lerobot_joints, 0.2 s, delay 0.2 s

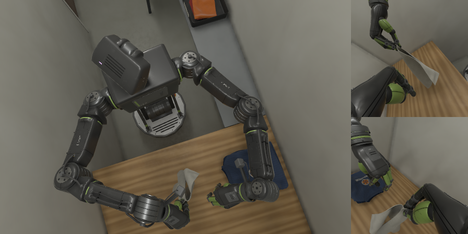R joints 119 28 -89 81 96 -73 49, 555 -50 474, -5 24 -97, 98 21 0, 0, tips 16 38 125, 22 50 126, 7 46 124, -13 47 122, -28 49 109. L joints 105 23 -77 51 119 -90 -50, 571 107 418, 0 1 -100, -8 100 1, 0, tips 11 -65 112, 20 -40 122, 4 -90 125, -12 -91 122, -27 -91 108. Torso joints 444. Base. Camera 323 18 1218, -11 5 -99, 41 91 0
{"right_j1.pos": 118.7, "right_j2.pos": 28.4, "right_j3.pos": -88.6, "right_j4.pos": 80.7, "right_j5.pos": 96.0, "right_j6.pos": -72.8, "right_j7.pos": 49.1, "right_grip.pos": 0, "right_thumb_x.pos": 15.9, "right_thumb_y.pos": 38.2, "right_thumb_z.pos": 125.1, "right_index_x.pos": 21.8, "right_index_y.pos": 50.5, "right_index_z.pos": 125.7, "right_middle_x.pos": 7.3, "right_middle_y.pos": 46.0, "right_middle_z.pos": 124.3, "right_ring_x.pos": -12.6, "right_ring_y.pos": 47.0, "right_ring_z.pos": 121.9, "right_little_x.pos": -27.9, "right_little_y.pos": 49.0, "right_little_z.pos": 109.0, "left_j1.pos": 104.8, "left_j2.pos": 23.2, "left_j3.pos": -77.4, "left_j4.pos": 51.4, "left_j5.pos": 118.8, "left_j6.pos": -89.9, "left_j7.pos": -50.1, "left_grip.pos": 0, "left_thumb_x.pos": 10.9, "left_thumb_y.pos": -65.3, "left_thumb_z.pos": 111.9, "left_index_x.pos": 20.2, "left_index_y.pos": -40.0, "left_index_z.pos": 121.6, "left_middle_x.pos": 4.1, "left_middle_y.pos": -90.5, "left_middle_z.pos": 125.1, "left_ring_x.pos": -12.1, "left_ring_y.pos": -91.4, "left_ring_z.pos": 122.0, "left_little_x.pos": -26.9, "left_little_y.pos": -91.5, "left_little_z.pos": 108.4, "t1.pos": 444.3, "forward.pos": 0.0, "left.pos": 0.0, "turn_left.pos": 0.0}

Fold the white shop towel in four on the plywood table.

{"right_j1.pos": 118.7, "right_j2.pos": 28.3, "right_j3.pos": -88.6, "right_j4.pos": 80.7, "right_j5.pos": 96.0, "right_j6.pos": -72.8, "right_j7.pos": 49.2, "right_grip.pos": 0, "right_thumb_x.pos": 20.3, "right_thumb_y.pos": 75.6, "right_thumb_z.pos": 105.5, "right_index_x.pos": 18.7, "right_index_y.pos": 28.8, "right_index_z.pos": 115.2, "right_middle_x.pos": 4.7, "right_middle_y.pos": 37.6, "right_middle_z.pos": 119.6, "right_ring_x.pos": -12.6, "right_ring_y.pos": 46.9, "right_ring_z.pos": 121.9, "right_little_x.pos": -27.9, "right_little_y.pos": 49.0, "right_little_z.pos": 109.0, "left_j1.pos": 103.8, "left_j2.pos": 24.0, "left_j3.pos": -77.2, "left_j4.pos": 50.6, "left_j5.pos": 120.0, "left_j6.pos": -90.6, "left_j7.pos": -47.0, "left_grip.pos": 28, "left_thumb_x.pos": 10.8, "left_thumb_y.pos": -27.1, "left_thumb_z.pos": 123.0, "left_index_x.pos": 22.9, "left_index_y.pos": -68.0, "left_index_z.pos": 125.8, "left_middle_x.pos": 4.1, "left_middle_y.pos": -70.5, "left_middle_z.pos": 125.1, "left_ring_x.pos": -12.1, "left_ring_y.pos": -71.5, "left_ring_z.pos": 122.0, "left_little_x.pos": -27.9, "left_little_y.pos": -73.5, "left_little_z.pos": 109.4, "t1.pos": 444.3, "forward.pos": 0.0, "left.pos": 0.0, "turn_left.pos": 0.0}
